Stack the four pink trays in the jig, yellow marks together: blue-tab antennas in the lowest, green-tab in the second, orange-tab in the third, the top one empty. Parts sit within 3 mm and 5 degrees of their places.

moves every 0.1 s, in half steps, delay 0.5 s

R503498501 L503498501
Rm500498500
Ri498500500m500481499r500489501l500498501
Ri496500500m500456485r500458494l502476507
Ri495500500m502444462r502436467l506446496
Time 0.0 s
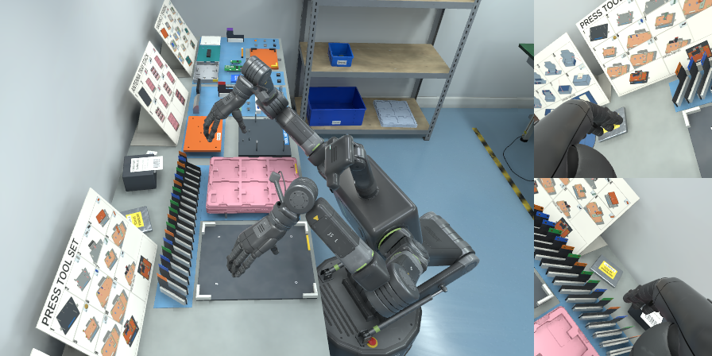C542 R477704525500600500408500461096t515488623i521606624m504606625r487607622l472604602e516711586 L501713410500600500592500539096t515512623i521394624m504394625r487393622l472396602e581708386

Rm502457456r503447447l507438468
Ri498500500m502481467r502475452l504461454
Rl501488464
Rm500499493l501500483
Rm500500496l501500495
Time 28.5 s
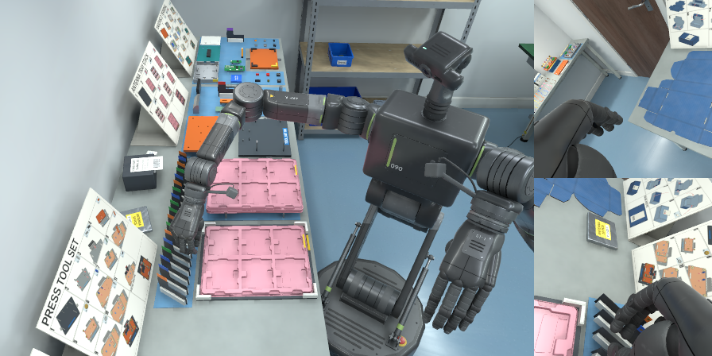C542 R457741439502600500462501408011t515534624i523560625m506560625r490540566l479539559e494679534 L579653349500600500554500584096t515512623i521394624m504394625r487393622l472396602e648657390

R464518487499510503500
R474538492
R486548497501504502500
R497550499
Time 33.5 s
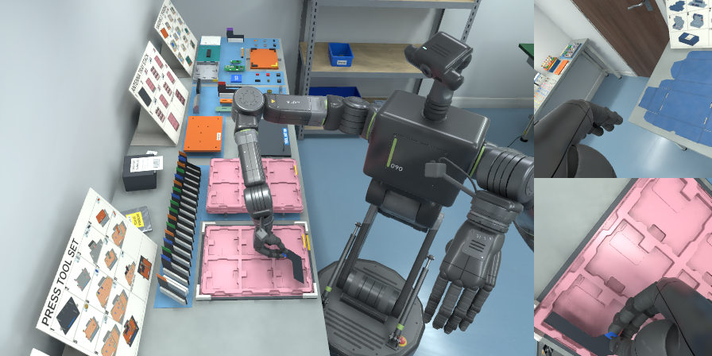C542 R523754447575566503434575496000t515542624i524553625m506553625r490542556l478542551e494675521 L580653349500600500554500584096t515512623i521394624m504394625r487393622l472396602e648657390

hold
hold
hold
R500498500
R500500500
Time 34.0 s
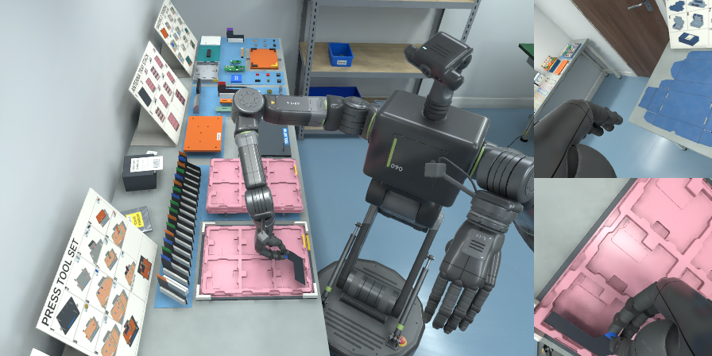C542 R523756447575566502434575496000t515542624i524553625m506553625r490542556l478542551e494676520 L580653349500600500554500584096t515512623i521394624m504394625r487393622l472396602e648657390

hold
hold
hold
R502502499499494494500
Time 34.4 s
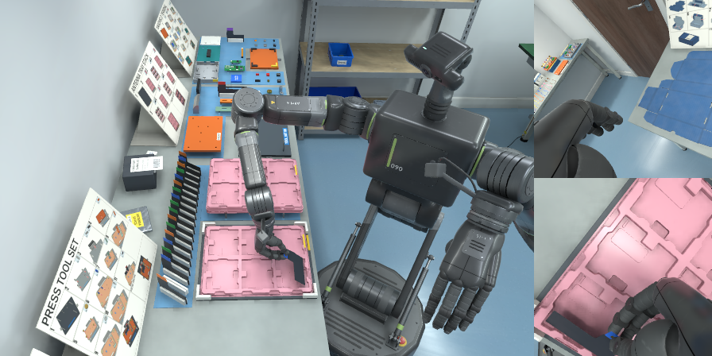C542 R523755447575566502434575497000t515542624i524553625m506553625r490543556l478542551e494676521 L580653349500600500554500584096t515512623i521394624m504394625r487393622l472396602e648657390

R502506499498490489500
R502512499499492491500
R503512501e500500493
R503512501
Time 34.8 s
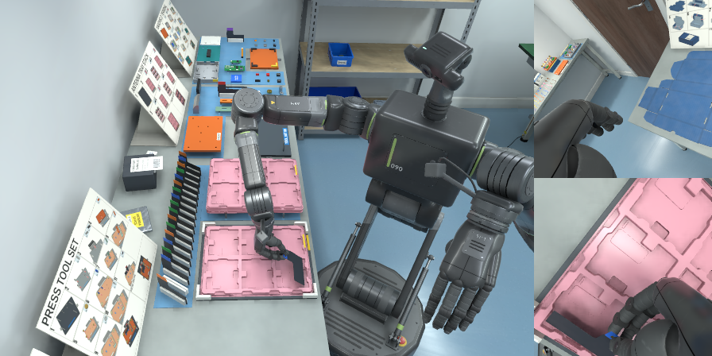C542 R523756447575566502434575497000t515542624i524553625m506553625r490543556l478542551e494676520 L580653349500600500554500584096t515512623i521394624m504394625r487393622l472396602e648657390

R503508501
R503504501
hold
hold
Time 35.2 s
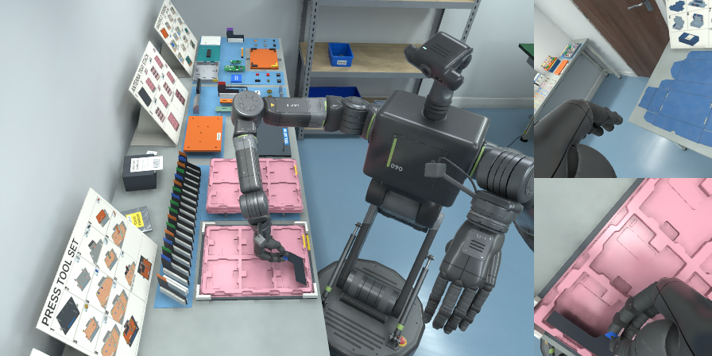C542 R523758446579561506439579493000t515542624i524553625m506553625r490543556l478542551e494678519 L579653349500600500554500584096t515512623i521394624m504394625r487393622l472396602e648657390

R501500502499500498500t500509497i499496499m500495498
R498502501499500494500t500503499i499499499m500498499
R498502501500500493500t500499500i500501500m500501500
R498502501500498496500t500499500i500501500m500501500
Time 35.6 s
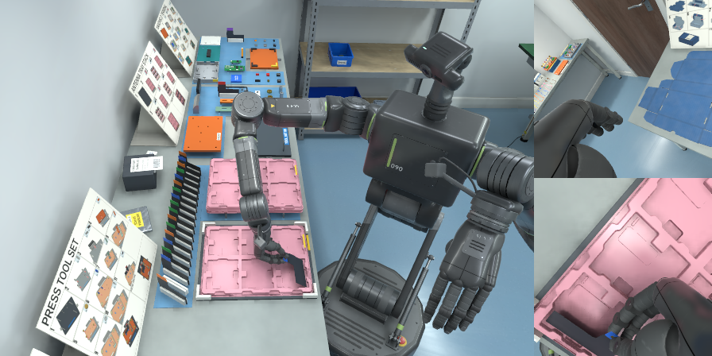C542 R523760446579561506439579493000t515542624i524553625m506553625r490543556l478542551e494678518 L580653349500600500554500584096t515512623i521394624m504394625r487393622l472396602e648657390

R497508499499486505500t500498500i500502500m500502500
R496514498499474517500t500498500i500502500m500502500
R498516497497468525500t500493500i500505500m500506500r500499501l500499501
R493512497494468529500t500494500i500505500m500505500r500498504l500500503
R474498499492476530500i500503500l500499504
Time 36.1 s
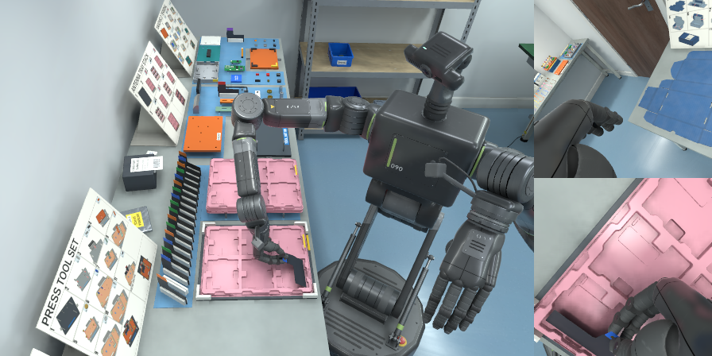C542 R523760447581559506442581493000t515541625i524554625m506553625r490543556l478542551e494679519 L580653349500600500554500584096t515512623i521394624m504394625r487393622l472396602e648657390

R453480500491484528500r500499507l501497504
R463468501492488521500l501498505
R484460500492490514500r500500504l500500503e500474516
R488440500489486513500r500500502l500500503
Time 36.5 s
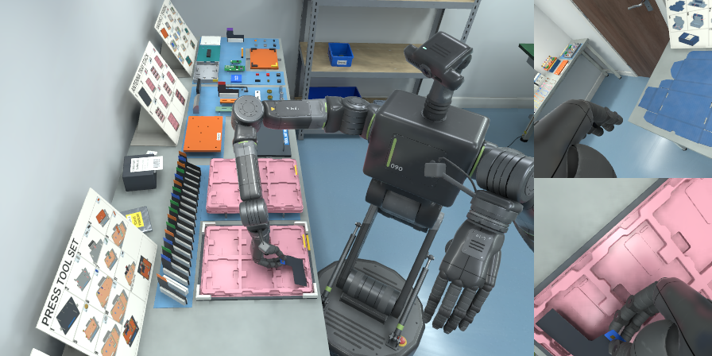C542 R521764446573566517436575482004t515538625i524557625m506556625r490543556l478542551e494679515 L579653349500600500554500584096t515512623i521394624m504394625r487393622l472396602e648657390

R476424498486480515500r500500502
R447434497485478518500
R415454495485476521500l501500501
R393470492484476519500
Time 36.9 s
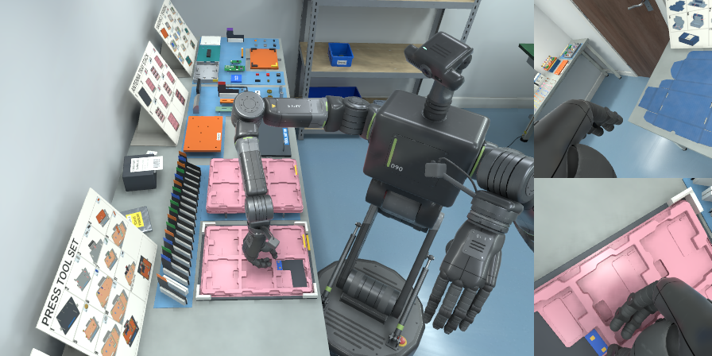C542 R513762446556580522427560468012t515534624i524560625m506560625r490541563l478539556e494676516 L580653349500600500554500584096t515512623i521394624m504394625r487393622l472396602e648657390

R380478490484476519500e501500525
R378484491485476521500
R378484491483476522500
R381484492482476520500
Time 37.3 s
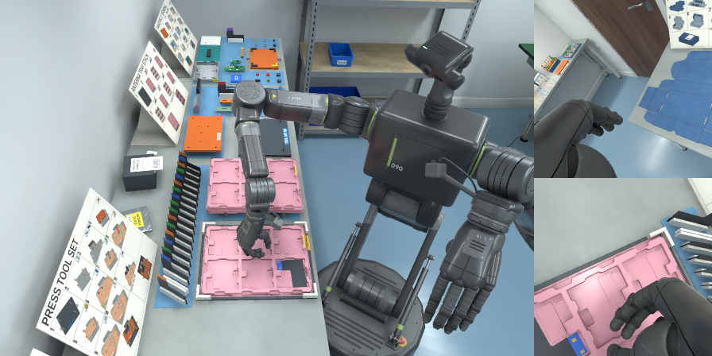C542 R506749446543588521426547453012t515533624i524560625m506560625r490541566l478539559e495671523 L580653349500600500554500584096t515512623i521394624m504394625r487393622l472396602e648657390

R379484493483476522500
R381486492483476522500
R388492492482478520500e496520477
R410512493486482515500e499520471
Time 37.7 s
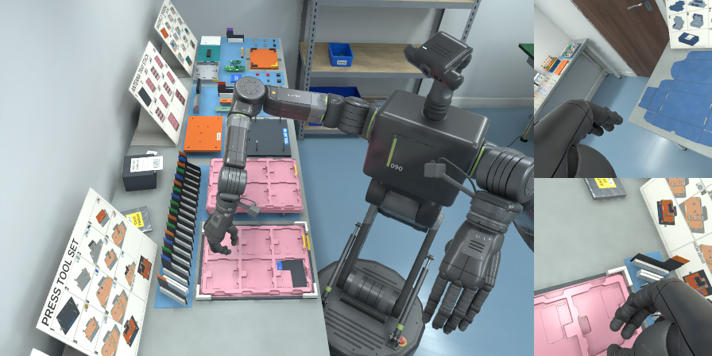C542 R480744444526595516430530435012t515533624i524560625m506560625r490541566l479539560e495671528 L579653349500600500554500584096t515512623i521394624m504394625r487393622l472396602e648657390

R437532496491488512500e500528472
R469544495493494509500
R493552500
R503538498
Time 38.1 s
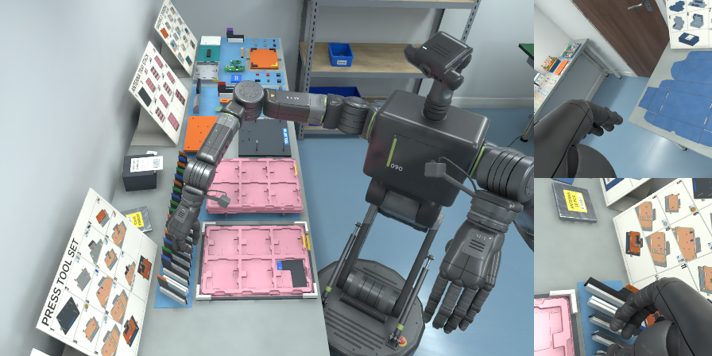C542 R453741442509599508440512421012t515533624i524560625m506560625r490541566l479539560e494675528 L579653349500600500554500584096t515512623i521394624m504394625r487393622l472396602e648657390

R504520500
hold
R503500501
hold
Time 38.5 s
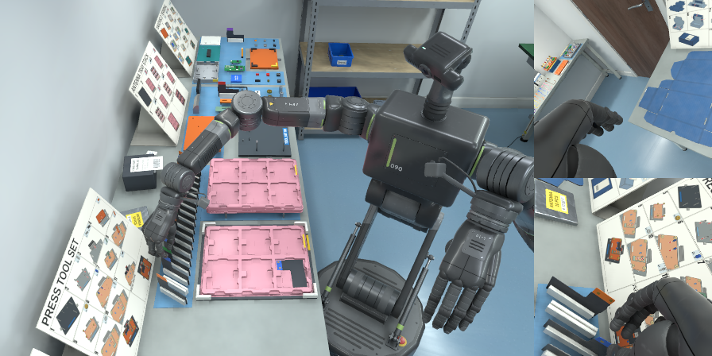C542 R437748441500600501448501415012t515533624i524560625m506560625r490541566l479539560e494680523 L579653349500600500554500584096t515512623i521394624m504394625r487393622l472396602e648657390

hold
hold
hold
R505496501
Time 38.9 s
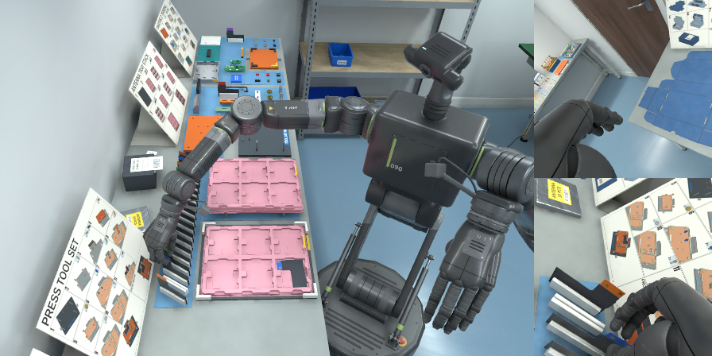C542 R437754440500600500448500415012t515533624i524560625m506560625r490541566l479539560e494683522 L580653349500600500554500584096t515512623i521394624m504394625r487393622l472396602e648657390

hold
hold
hold
Rt500505500i500496500m500495500
hold
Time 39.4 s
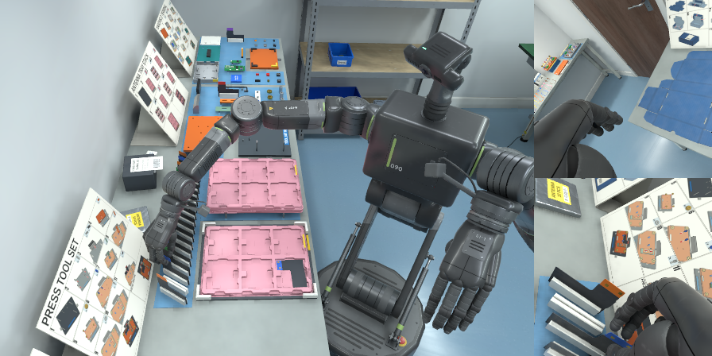C542 R437754440500600500448500415012t515533624i524560625m506560625r490541566l479539560e494683521 L579653349500600500554500584096t515512623i521394624m504394625r487393622l472396602e648657390

Rt500505500i500496500m500495500
Rt500505500i500495500m500495500
Rt500505500m500495500
Ri500495500
Rt500504499i499499500m500498499
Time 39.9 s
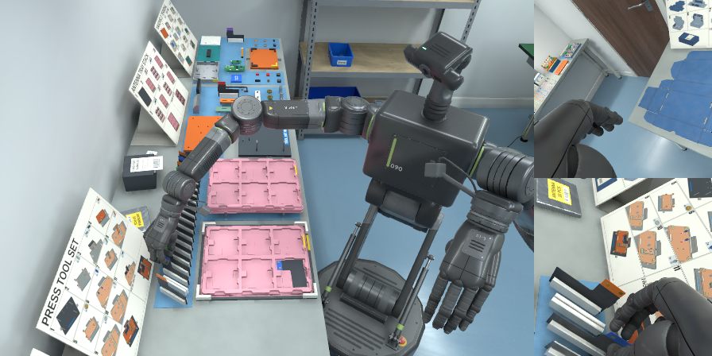C542 R437754440500600500448500415008t515535625i524558625m506558625r490541566l479539560e494683522 L579653349500600500554500584096t515512623i521394624m504394625r487393622l472396602e648657390

Rt501509496i498498498m500497497r500500498l500500498
Rt501514494i498496497m500494496r500500497
Rl501500497
R503490501t501512496i499495498r500500497
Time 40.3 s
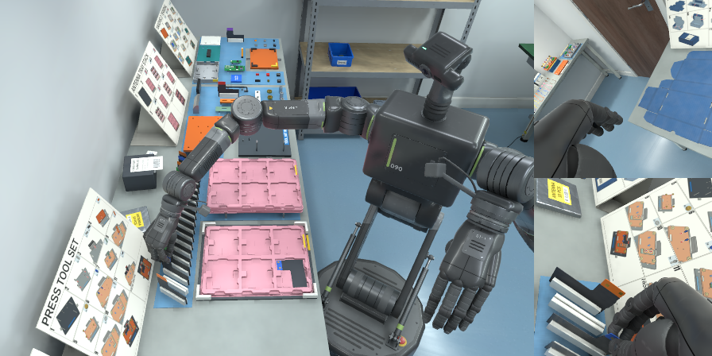C542 R437754440500600500448500415000t515540625i524554625m506553626r490541566l479539560e494683522 L579653349500600500554500584096t515512623i521394624m504394625r487393622l472396602e648657390

R503480501m499493497r500500497l501501497
R508460498
R515436493r500500497l500500498
R531430489501502497500l500500498
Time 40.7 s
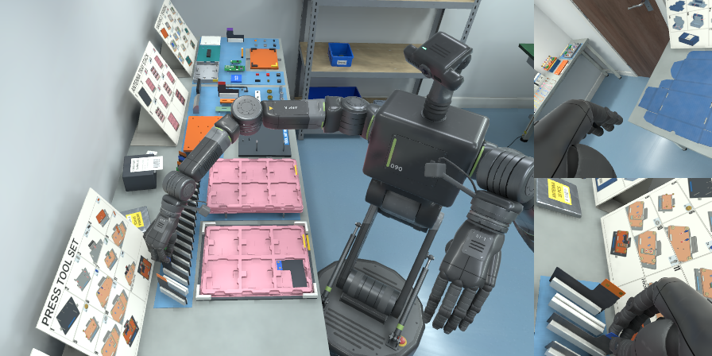C542 R437754440500600500448500415000t515542624i523554625m506553625r490541564l479539558e494683522 L579653349500600500554500584096t515512623i521394624m504394625r487393622l472396602e648657390

R552440483503508493500r500500497l500500498e500464504
R570466484510516485500e503462498
R579490492513528476500r500501498l500501498
R579510504516538469500
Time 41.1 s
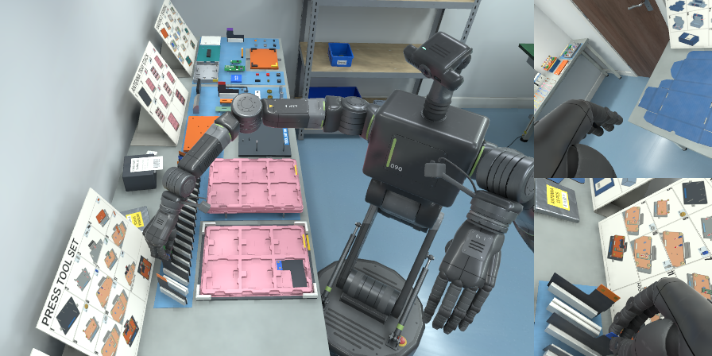C542 R438748440500600500448500415000t515542624i523554625m506553625r490541561l479540555e494682523 L579653349500600500554500584096t515512623i521394624m504394625r487393622l472396602e648657390

R579518511521542464500
R576520515522542463500r499501499l500501499
R576518515522544463500
R580520517521544462500
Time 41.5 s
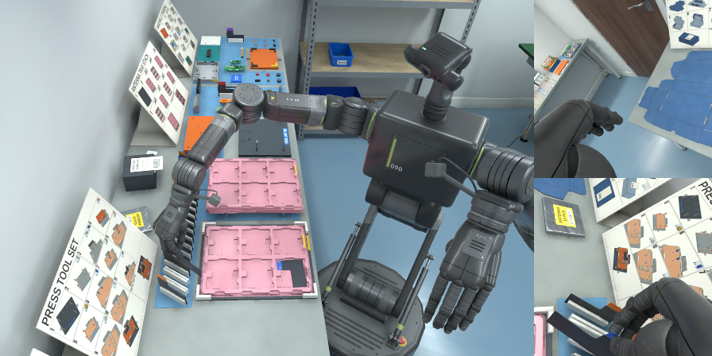C542 R450738437508600504441508420000t515542624i523554625m506553625r490540558l479540553e494674524 L580653349500600500554500584096t515512623i521394624m504394625r487393622l472396602e648657390

R579520518520544463500r500501499e502496485
R579520518520544463500e501500486
R576520518521542464500
R570528519518536468500
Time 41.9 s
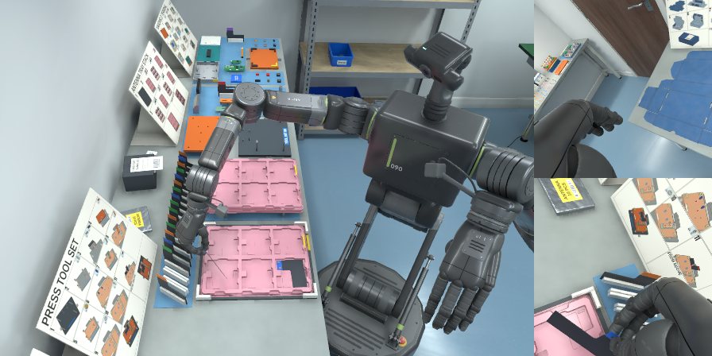C542 R467743440535593511425535444000t515542624i523554625m506553625r490542557l478541551e495672522 L579653349500600500554500584096t515512623i521394624m504394625r487393622l472396602e648657390

R560534515515528475500
R544532511509518483500
R527526507503508493500
R512516504
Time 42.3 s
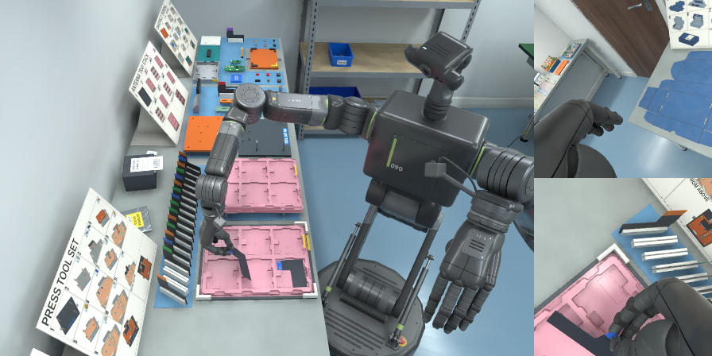C542 R485747443563578508425562477000t515542624i523554625m506553625r490543556l478542551e495671519 L580653349500600500554500584096t515512623i521394624m504394625r487393622l472396602e648657390

R505506501500500500500
hold
hold
R503498501
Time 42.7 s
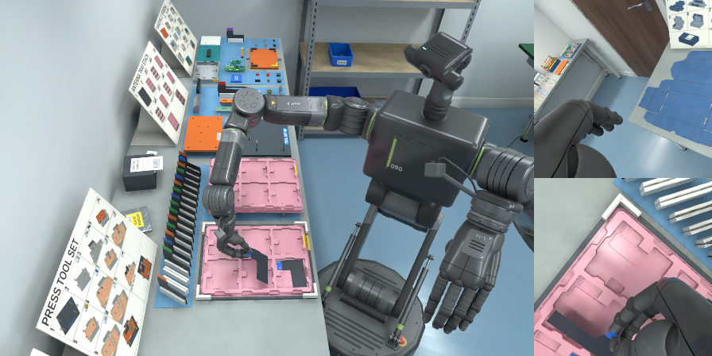C542 R496754446575566501434575496000t515542624i523554625m506553625r490543556l478542551e494675519 L579653349500600500554500584096t515512623i521394624m504394625r487393622l472396602e648657390

hold
hold
R501498502
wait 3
R501500497497494495500
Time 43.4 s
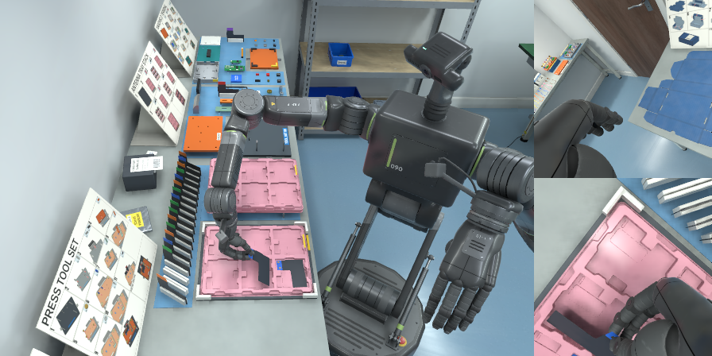C542 R497756446575566501434575497000t515542624i523554625m506553625r490543556l478542551e494676519 L580653349500600500554500584096t515512623i521394624m504394625r487393622l472396602e648657390

R501506495495488491500
R501512495496490493500
R501512497
R503510501
R504506502
R503502501
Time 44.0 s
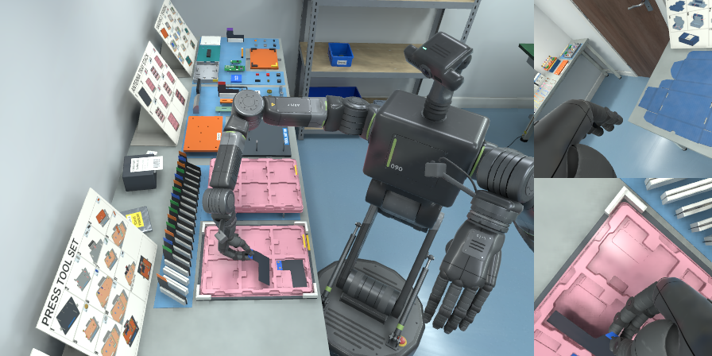C542 R497756446577564503436577494000t515542624i523554625m506553625r490543556l478542551e494677519 L580653349500600500554500584096t515512623i521394624m504394625r487393622l472396602e648657390

Rt500511496i500496499
R503498501
hold
Rt500509497i499497499m500495498
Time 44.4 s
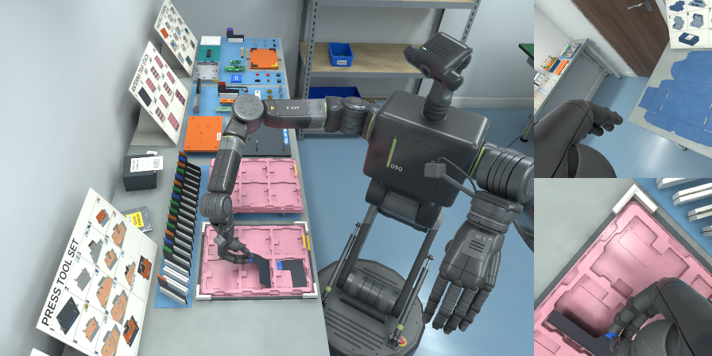C542 R497759445578562504438578491000t515542624i523554625m506553625r490543556l478542551e494679517 L579653349500600500554500584096t515512623i521394624m504394625r487393622l472396602e648657390

R500500500501500497500t500503499i499499499m500498499
R500502500501500495500t500499500i500501500m500501500
R500502500500500493500t500499500i500502500
R498502501500498496500t500498500i500502500m500502500
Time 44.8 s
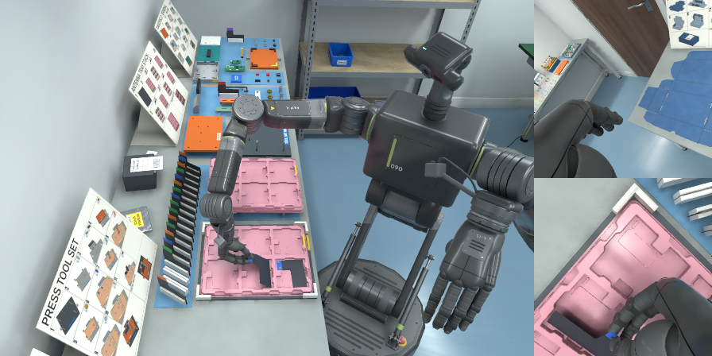C542 R497759445578562504438578491000t515542624i524554625m506553625r490543556l478542551e494679517 L580653349500600500554500584096t515512623i521394624m504394625r487393622l472396602e648657390

R497508499499486505500t500498500i500503500m500503500
R496516498499474517500t500494500i500505500m500506500r500499501l500499501e504492479
R498516497497468525500t500494500i500504500r500497503
R495510499495470526500i500502500r500498506l501498505
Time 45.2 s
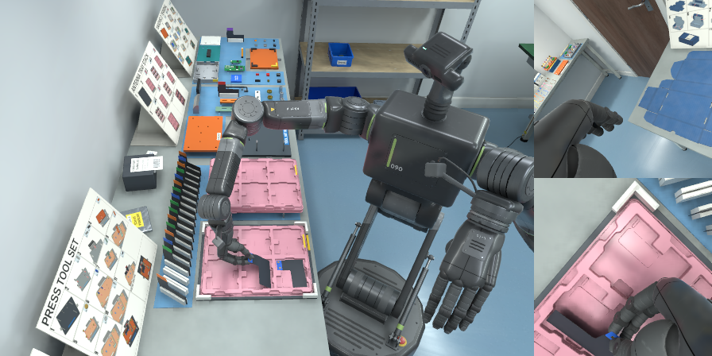C542 R497760445580560505440580491000t515541624i524555625m506554626r490543556l478542551e494680516 L580653349500600500554500584096t515512623i521394624m504394625r487393622l472396602e648657390

R472498500492476530500r500499504l500499504
R452482501490482529500r500500503l501498504
R462470499490488522500r500500502l500499505e497496518
R487464501492490514500r500500502e497496523
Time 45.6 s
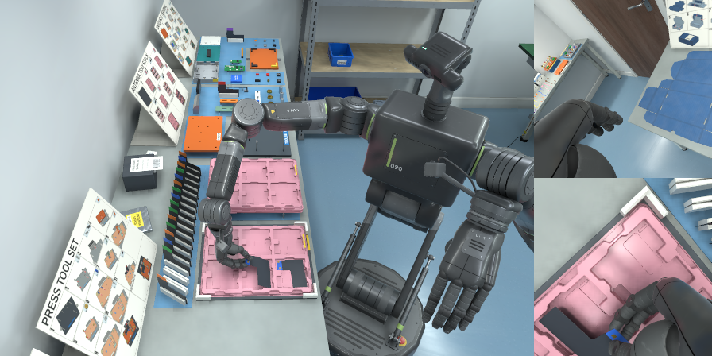C542 R495763445574565514437576483007t515537624i524559625m506558625r490542556l478541551e495680513 L579653349500600500554500584096t515512623i521394624m504394625r487393622l472396602e648657390

R492446502490484515500r500500502
R483426503486478520500r500500502
R462430511481472523500r500500502
R439444518479470524500r500500502
